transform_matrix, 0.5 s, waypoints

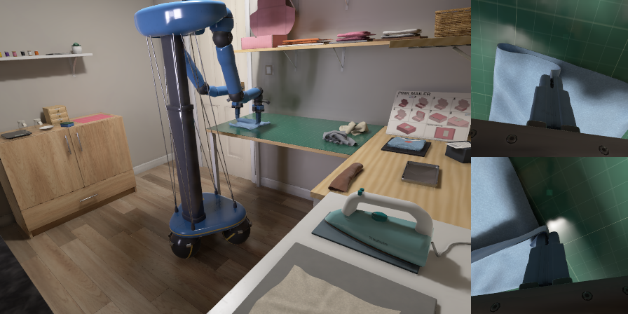R 511 -135 860, 0 1 -100, -27 -96 -1, 2. L 532 97 863, -10 -1 -99, 99 0 -10, 2. Base. Camera -1194 -1401 1380, 70 62 -36, 65 -76 -6
right matrix: 0.962 -0.274 -0.005 0.511 -0.274 -0.962 0.007 -0.135 -0.007 -0.005 -1.000 0.860; gripper: 0.002
left matrix: -0.002 0.995 -0.104 0.532 1.000 0.001 -0.010 0.097 -0.010 -0.104 -0.995 0.863; gripper: 0.002
base: 0.000 0.000 0.000

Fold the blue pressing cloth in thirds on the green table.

right matrix: 0.999 -0.032 0.002 0.511 -0.032 -0.999 -0.001 -0.143 0.002 0.000 -1.000 0.848; gripper: 0.000
left matrix: -0.003 0.995 -0.105 0.532 1.000 0.003 0.001 0.099 0.001 -0.105 -0.995 0.862
